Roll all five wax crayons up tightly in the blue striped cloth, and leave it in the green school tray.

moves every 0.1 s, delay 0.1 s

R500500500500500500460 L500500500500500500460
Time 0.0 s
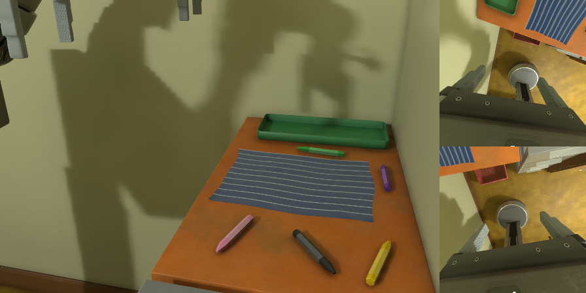C523 R437525404500600500481500402110e369448378 L482527505500600500481500402110e422465525

R500503497500503500460 L499500495500503500460
R500507491500507500460 L498499488500507500460e496495492
R501514482500514500460e509506480 L496499475500513500500e494493485
R501521473500522500460e516511467 L495498461500519500460e495494478
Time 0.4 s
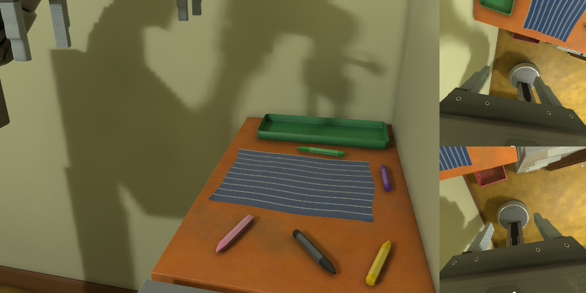C523 R437528401500600500471500404071e371449374 L482527500500600500471500404080e421463521

R502526466500528500460e520516458 L494498452500524500460
R503530462500531500472e522521452 L494498448500526500460
R503531462500532500500e523527449 L493498448500527500500
R503531462500533500500e523532449 L493497448499528500500
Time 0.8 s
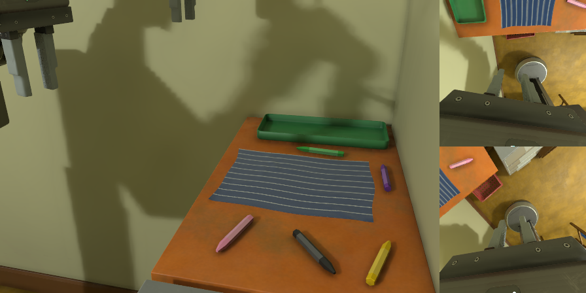C523 R438538388500600500438500421029e377455360 L479526482500600500443500418030e420462513

R502531462500533500500e521535451 L493497450499527500500
R502531461500533500500e515534457 L493498452500526500500
R502530463499532500500 L494499459500522500500
R502528465499530500500 L496499471500515500500
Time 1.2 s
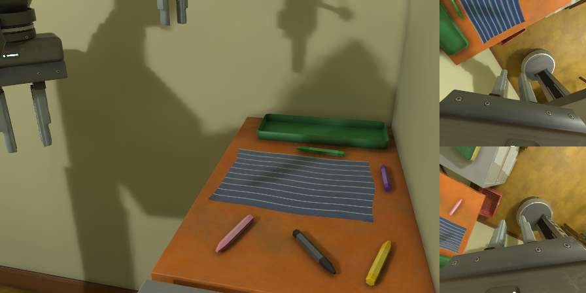C523 R439551371500600501409500459029e385469339 L476525461500600501416500445026e418462498

R502522473500524500500 L498499485499508500500
R501516482500517500500 L499499496499503500500
R501508491499509500500
R500503496499504500500 L500500501
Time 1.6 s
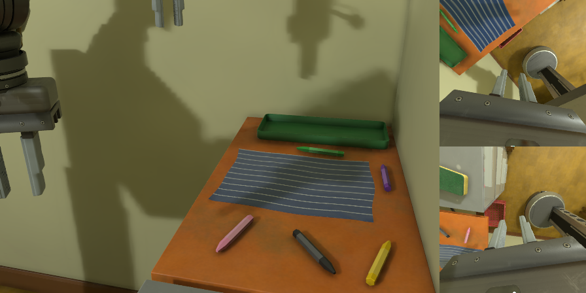C523 R440560361500600500401500490029e386477330 L475525455500600500411500454026e417463491

hold
hold
hold
R500500501 B505500504
B516500516
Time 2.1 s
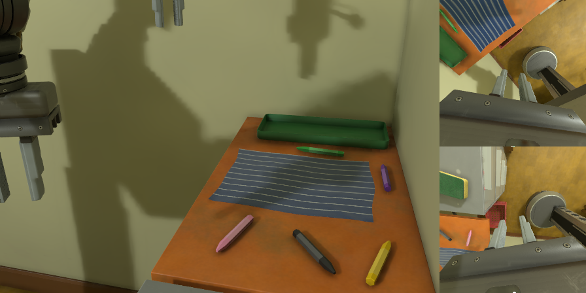C523 R440560360500600500400500491029e386477330 L475525455500600500411500454026e417463491

B531501532
R506502502 L506503502 B544502545
R507502503500499501500 B553502552
L504503503 B556503554
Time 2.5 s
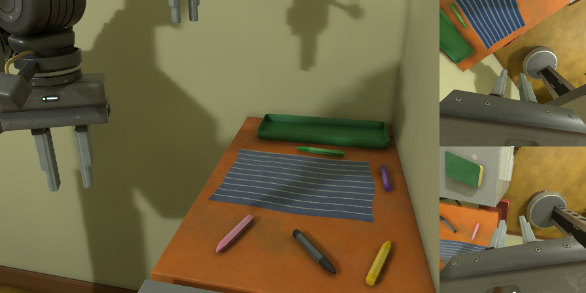C523 R458560368501600500402501482029e408477333 L485524465500600500415500447026e425463497

B554503554
R498499500 B546502545
B536501533
B521501520
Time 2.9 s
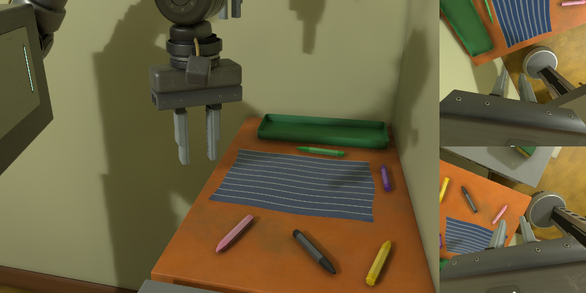C523 R496560388500600500406500465029e455477346 L507525489499600500425499433026e442463510

R497499498 B510500507
L495497497 B514500500
B526500499
B533500500
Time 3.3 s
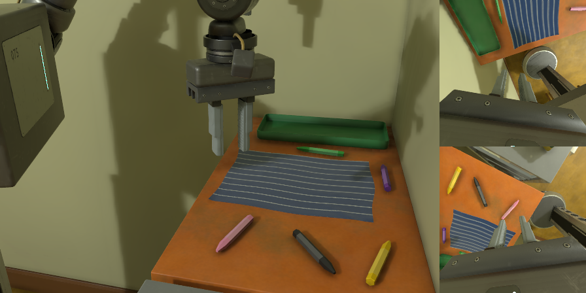C523 R503559391501600500407501463029e463477347 L511524492501600500427500432026e449462511

B527500500
B515500500
B513500498
B523500496
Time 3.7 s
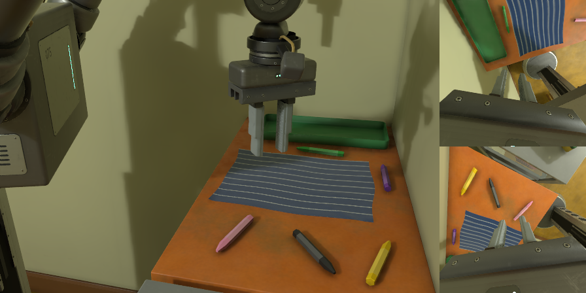C523 R517561393499600500407499463029e471477348 L526527494498600500427499432026e456463512

B532500495
B531500495
B519500497
hold
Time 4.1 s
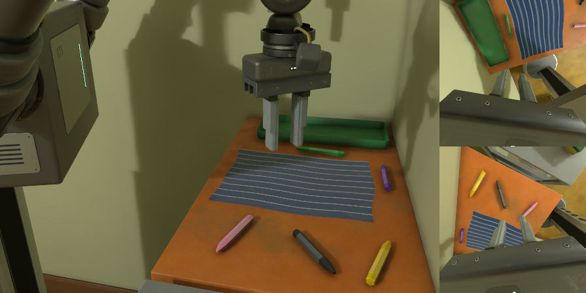C523 R527561392500600500407499464029e482477348 L537526493499600500426499433026e470463512

hold
R481492498
hold
hold
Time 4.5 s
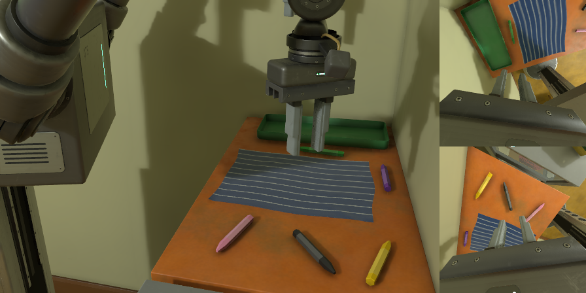C523 R527560391500600500407500464029e480476346 L537525492499600500426500433026e468461514

R510504501500501501500
R516510501
hold
hold
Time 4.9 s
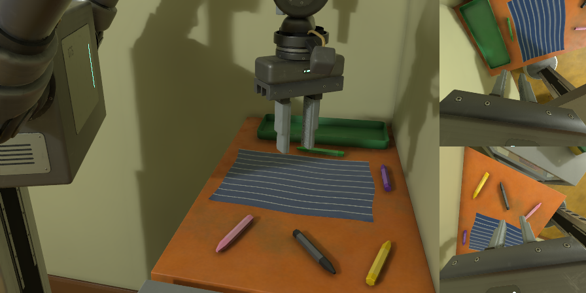C523 R528561392499600500406499465029e483477348 L538526493499600500426499433026e470463512

hold
R499507499 L496498500
R508522497
R514536495
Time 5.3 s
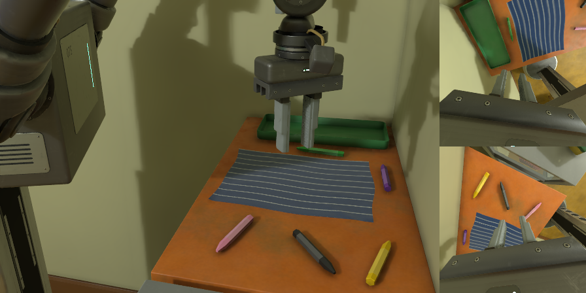C523 R526562391500600500406500465029e484479347 L535525493500600500426500433026e470463512

R514542493e521531493
R511544492500499500500e522534493
R510543492
R509533495
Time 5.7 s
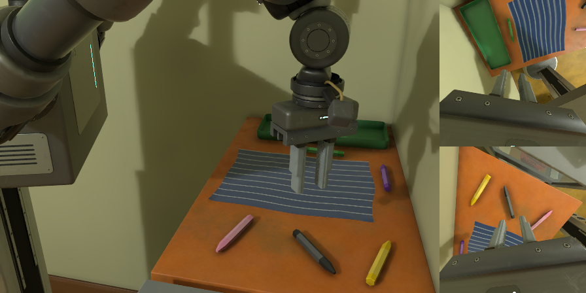C523 R531579388500600500407500464029e492491345 L536525492500600500426500433026e470463512

R507522497e509518497
R504512499e506515495
R501506499e503511495
hold
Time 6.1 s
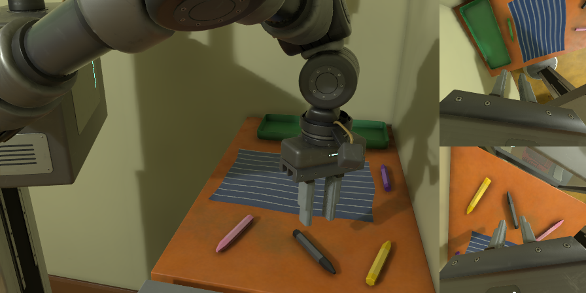C523 R534588387499600500407499464029e495497344 L536525493500600500426500433026e470463512

hold
hold
hold
R500500500
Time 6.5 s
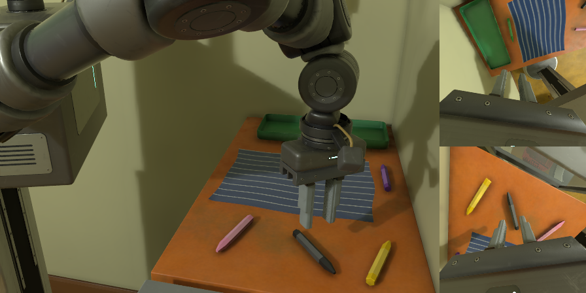C523 R534588387500600500407500464029e495498344 L536525493500600500426500433026e470463512

R500501500
R500509500
R499519501
R499526500500499500500
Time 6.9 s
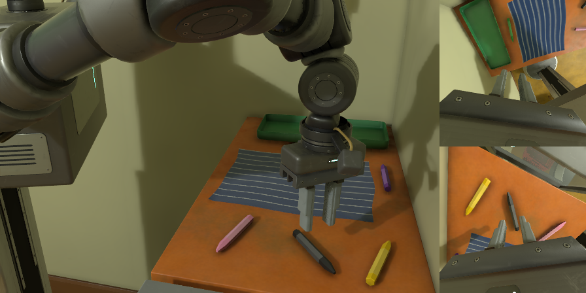C523 R534591387500600500407500464029e496499344 L536525493500600500426500433026e470463512

R500528500
R500523500
R499517500
R499508501
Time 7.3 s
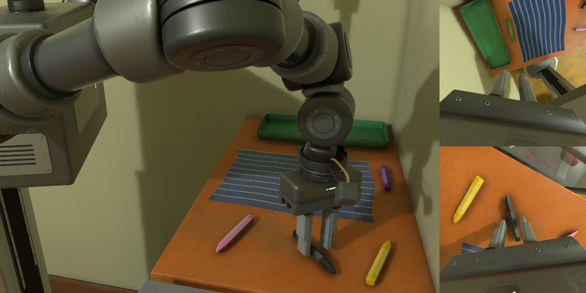C523 R534601387500600500407500463029e499505344 L536525492500600500426500433026e470463512

hold
hold
R500500500500500500481
hold
hold
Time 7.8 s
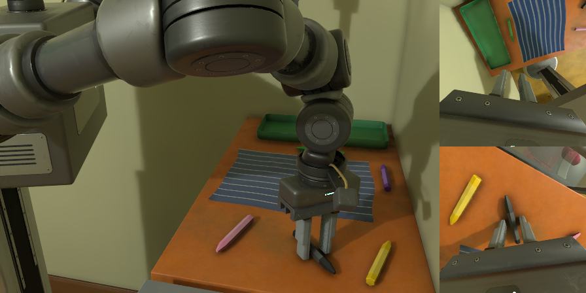C523 R534603387500600500407500463025e499507344 L536525492500600500426500433026e470463512

hold
hold
R500499500500500500496
R500499500500500500496
R500500500
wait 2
R500498500
R500491500
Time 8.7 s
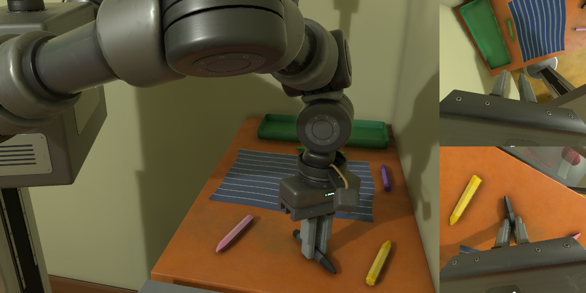C523 R534603387500600500407500463013e499507344 L536525492500600500426500433026e470463512

R499482502500501500500
R496472512500504500500
R492470524500509500500
R489480537500514500500
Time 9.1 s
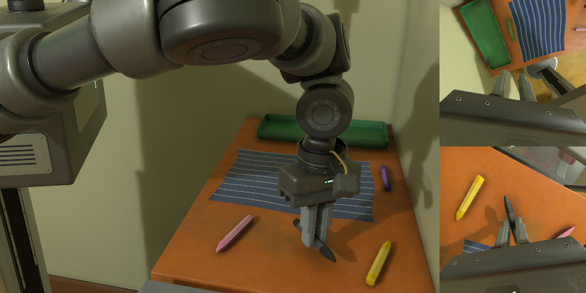C523 R533594390500600500406500467013e498501346 L536525492500600500426500433026e470463512

R487494545499517500500e512493530
R486502551500518500500e515497536
R486504551500519500500e515501537
R485504551500519500500e514503538
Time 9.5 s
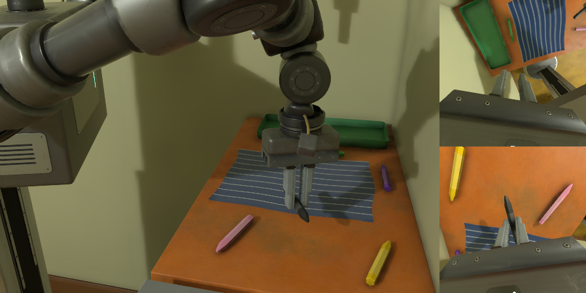C523 R528591409500600500400500491013e504499360 L536525493500600500426500433026e470463512

R485503550501519500500e512503540
R485503549501519500500
R486503546500518500500
R489502536500514500500
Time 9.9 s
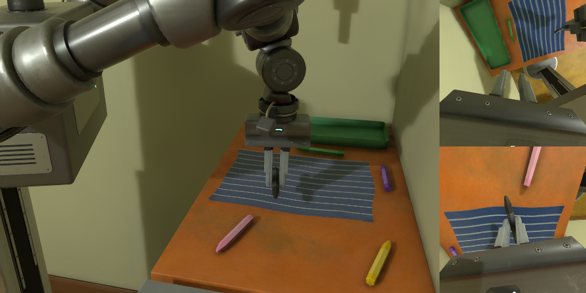C523 R522593427500600500401500515013e507500372 L536525492500600500426500433026e470463512

R492502525500509500500
R496501512501505500500
R499500504
hold
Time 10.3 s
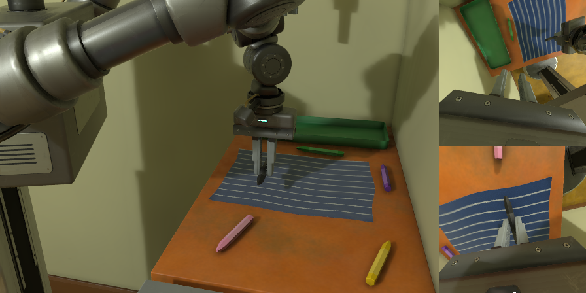C523 R519594439500600500404500529013e509502383 L536525493500600500426500433026e470463512

hold
hold
hold
R500505500
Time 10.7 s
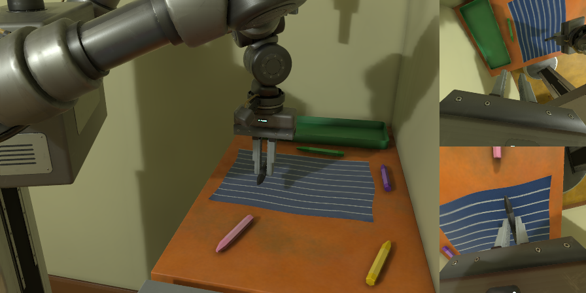C523 R519594439500600500405500530013e509502382 L536525493500600500426500433026e470463512

R500510500
R500514500
R500515500
R499515500
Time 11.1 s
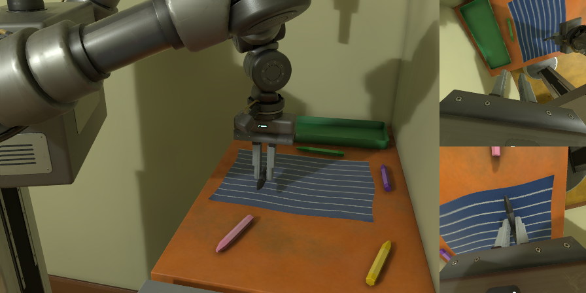C523 R519598439500600500405500530013e511505383 L536525492500600500426500433026e470463512

R499513500500500500510
R500507500500500500507
R500502500
R500500500
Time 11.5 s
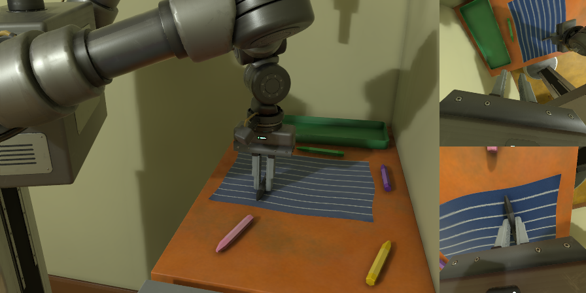C523 R519602439500600500405500530020e512508383 L536525492500600500426500433026e470463512

hold
hold
R500498500
R500491500
R499481498500500500509
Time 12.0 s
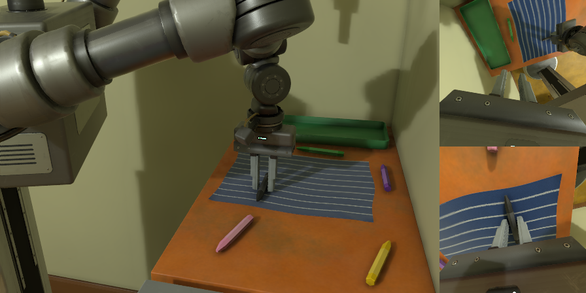C523 R519602439500600500405500530020e512508383 L536525493500600500426500433026e470463512

R496471490500502500500
R492467480500504500500e487474477
R486476466500507500500
R482489455500509500500
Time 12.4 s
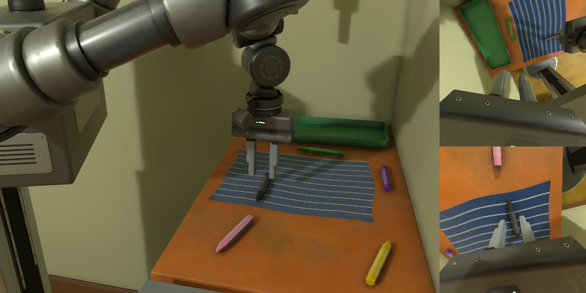C523 R517590433500600500406500533029e507498374 L536525493500600500426500433026e470463512

R481497451500509500500
R482498451499509501500
R482498453499509501500
R483498458500509500500e481499458
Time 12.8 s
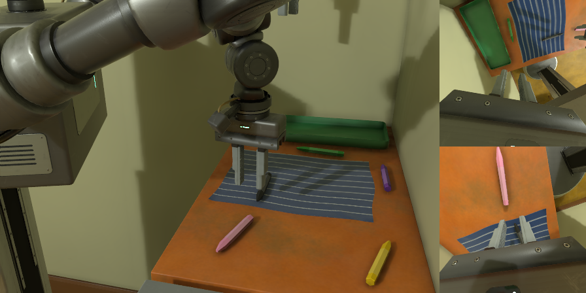C523 R509588413500600500411500546029e501498354 L536525492500600500426500433026e470463512

R487498467500507500500
R492498478499504500500
R495500488499502501500
R497500495
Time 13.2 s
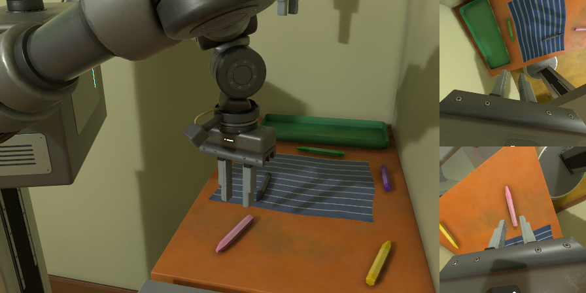C523 R504588401501600500415500553029e495498344 L536525492500600500426500433026e470463512

R499500498
hold
hold
hold
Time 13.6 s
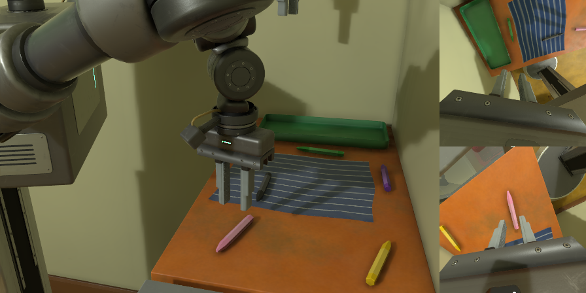C523 R504588400500600500415500553029e495498343 L536525493500600500426500433026e470463512

hold
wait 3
R501499501
hold
hold
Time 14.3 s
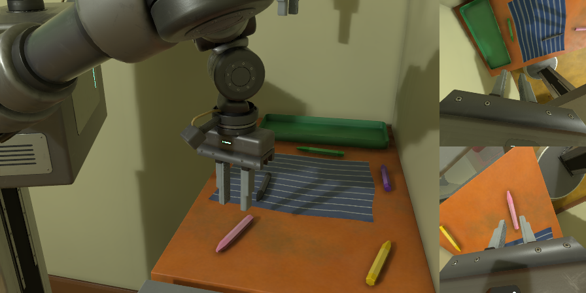C523 R504588400500600500415500553029e495498343 L536525492500600500426500433026e470463512

hold
R499510500
R499520500
R500527500
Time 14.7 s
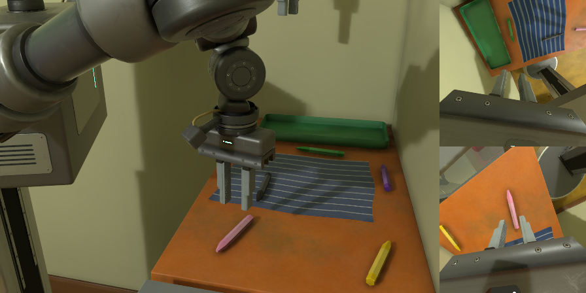C523 R504590400500600500415500553029e497501344 L536525493500600500426500433026e470463512

R501528501
R500524501
R499517500
R499508500
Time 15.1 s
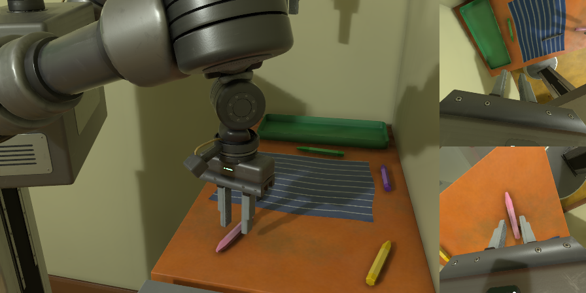C523 R504601400500600500415500553029e501508345 L536525492500600500426500433026e470463512

R499503500
hold
R500500500500501500481
hold
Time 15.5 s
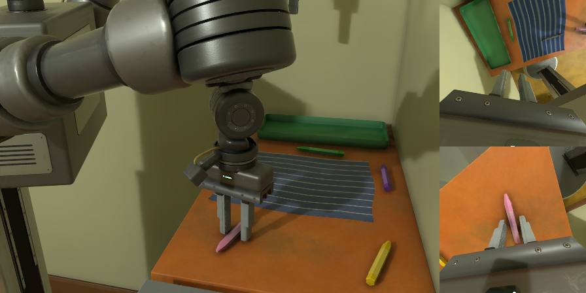C523 R504602400500600500416500553029e501509345 L536525492500600500426500433026e470463512

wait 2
R500500500500500500496
hold
R500500501500500500496
hold
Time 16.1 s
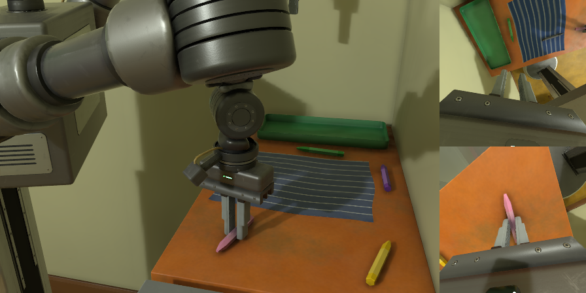C523 R504602400500600500416500554013e501509345 L536525492500600500426500433026e470463512

hold
hold
R500499500
R500491500e496489499
R501482501500499500500
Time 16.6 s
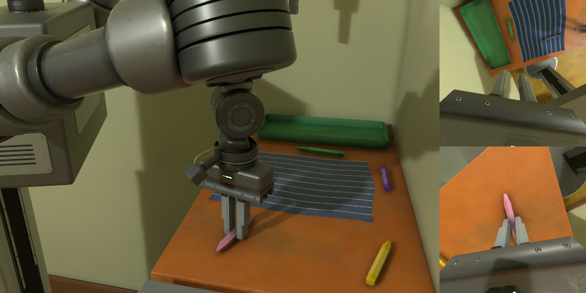C523 R504602401500600500416500554013e501509345 L536525492500600500426500433026e470463512

R505473510500497500500
R511470521500496500500
R519481532500494500500
R525495541500491500500
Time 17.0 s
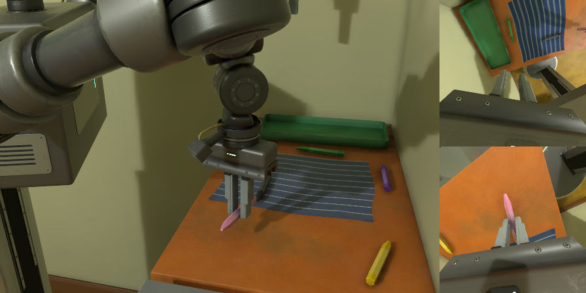C523 R507591406500600500414500550013e501500351 L536525492500600500426500433026e470463512

R527503545500490500500
R527504545500491499500
R526504544501491499500e512502545
R524504541501491499500
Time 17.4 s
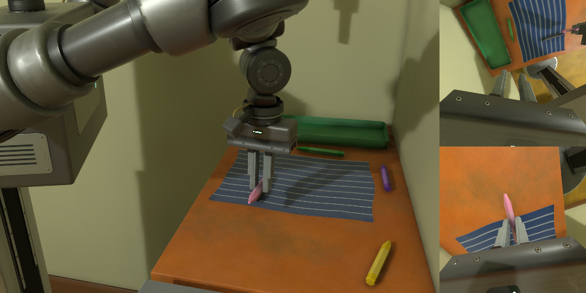C523 R518592424500600499408500538013e508501371 L536525493500600500426500433026e470463512

R519503533500493499500
R513503523500495500500
R507502511
R503501503
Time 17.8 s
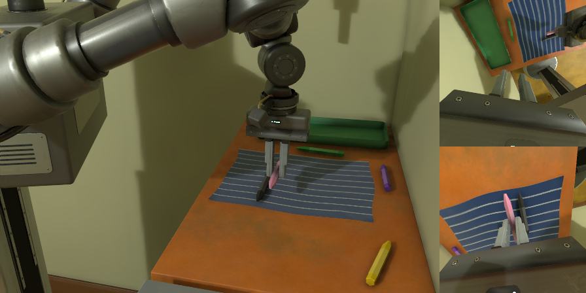C523 R526593437499600500404500530013e510503382 L536525493500600500426500433026e470463512

hold
hold
hold
R499505500
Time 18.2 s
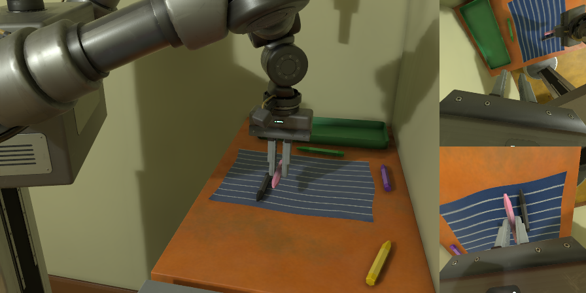C523 R526594437500600500404500529013e510503382 L536525492500600500426500433026e470463512

R499510500
R500514500
R501515500
R500515500
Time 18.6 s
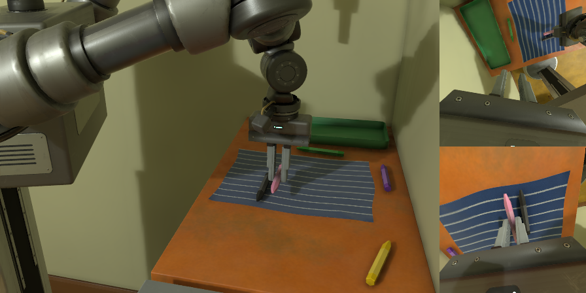C523 R526597437500600500404500530013e511505382 L536525492500600500426500433026e470463512

R499513500500500499510
R499507500500500499507
R500502500500500500500
hold
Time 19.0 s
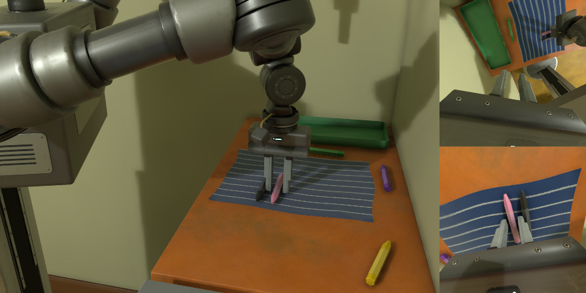C523 R526602437500600500404500529023e512509383 L536525493500600500426500433026e470463512

R500500500
hold
R500498500
R500490500
R501481499500500500509
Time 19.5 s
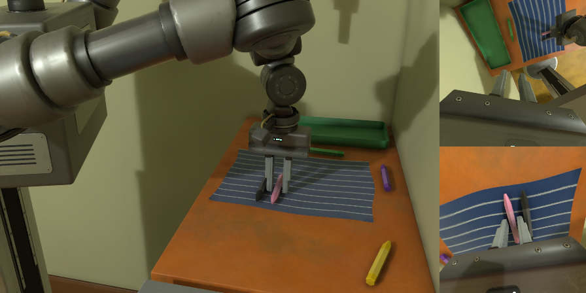C523 R526602437500600500404500529020e512508383 L536525493500600500426500433026e470463512

R505472491500501500500
R511468481500503500500
R518476468500505500500
R523490458500506500500e492492469
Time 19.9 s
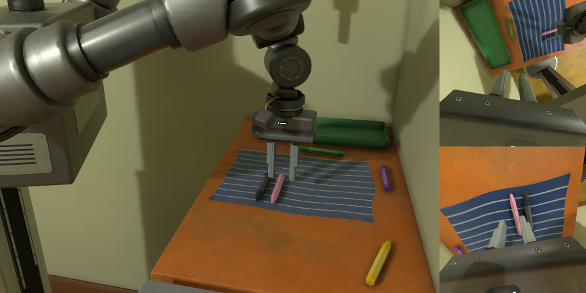C523 R528592434500600500405500531029e509502378 L536525493500600500426500433026e470463512

R527498453500506500500
R527499454500506500500
R526498455500507500500
R526498455500507500500
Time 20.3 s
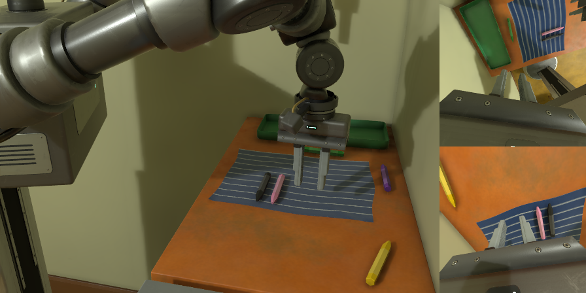C523 R538589415500600500408500539029e506501366 L536525492500600500426500433026e470463512

R526498454499506500500
R526498454499506500500
R525498456500506499500
R523499461500506499500
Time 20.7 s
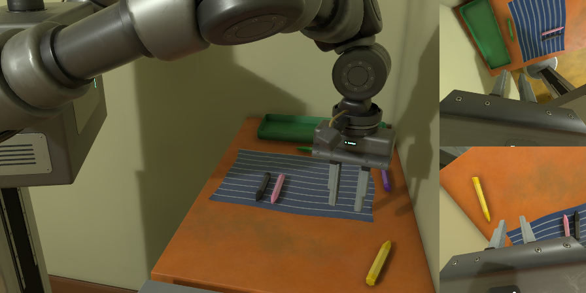C523 R551588394499600500413499549029e504503356 L536525492500600500426500433026e470463512

R518499470499505500500
R512499480499503500500
R506499489
R503500494
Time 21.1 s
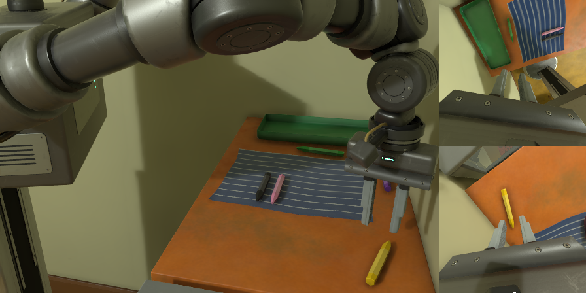C523 R557588383499600500416499554029e504504355 L536525492500600500426500433026e470463512

hold
hold
hold
hold
